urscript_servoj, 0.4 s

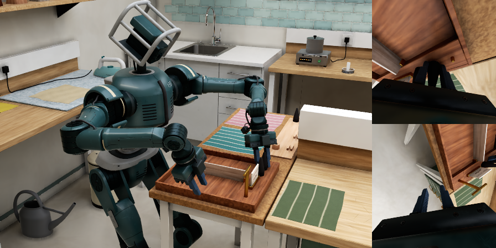R joints 98 55 -91 86 -67 78 -155, 524 -248 1004, 9 43 -90, -10 90 42, 29. L joints 88 41 -89 101 -101 73 -149, 524 135 928, 29 -17 -94, 51 86 0, 29. Torso joints 361. Base. Camera 1212 -1123 1642, -60 71 -36, 76 65 0
servoj([1.7063, 0.9681, -1.5906, 1.5063, -1.1645, 1.3646, -2.6976]) # right
rq_move(188) # right
servoj([1.5285, 0.7226, -1.5504, 1.7621, -1.7712, 1.2735, -2.6065]) # left
rq_move(188) # left
set_torso([0.361])
set_base([0.000, 0.000, 0.0000])

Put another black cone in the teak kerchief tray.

servoj([1.7062, 0.9673, -1.5907, 1.5051, -1.1644, 1.3648, -2.6979]) # right
servoj([1.5225, 0.7230, -1.5536, 1.7626, -1.7791, 1.2663, -2.6049]) # left
rq_move(255) # left
